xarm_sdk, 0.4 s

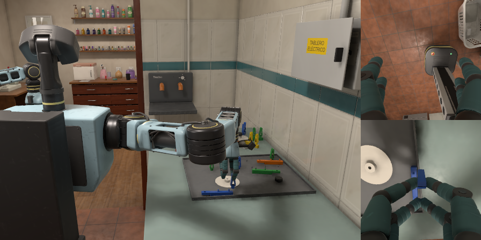R 205 -539 100, 0 -1 -100, -99 -11 0, 5, tips 19 -9 130, 19 12 130, -19 5 129, -19 -5 129. L 406 283 225, 0 0 -100, 0 -100 0, 112, tips 19 66 131, 19 -66 131, -19 -66 131, -19 66 131. Base. Camera -737 -459 582, 95 9 -28, 10 -100 -1
right.set_servo_cartesian([204.6, -539.1, 99.9, 179.8, -0.3, -83.7])
right.set_gripper_position(39)
right.move_thumb(18.7, -9.3, 129.6)
right.move_index(18.6, 12.0, 130.3)
right.move_middle(-18.6, 4.6, 128.5)
right.move_ring(-18.6, -5.0, 128.6)
left.set_servo_cartesian([406.5, 283.0, 225.5, 180.0, 0.0, 0.0])
left.set_gripper_position(850)
left.move_thumb(18.6, 66.1, 131.0)
left.move_index(18.6, -66.1, 131.0)
left.move_middle(-18.6, -66.1, 131.0)
left.move_ring(-18.6, 66.1, 131.0)
base.move(0.0, 0.0, 0.0)

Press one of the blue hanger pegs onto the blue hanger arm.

right.set_servo_cartesian([222.6, -528.4, 85.9, 178.0, 0.6, -83.0])
right.set_gripper_position(0)
right.move_thumb(18.7, 19.7, 110.6)
right.move_index(18.6, -32.0, 91.3)
right.move_middle(-18.6, -32.4, 93.5)
right.move_ring(-18.6, 33.0, 93.6)
left.set_servo_cartesian([406.5, 283.1, 225.5, 179.9, 0.0, 0.0])
base.move(0.1, 0.0, 0.0)
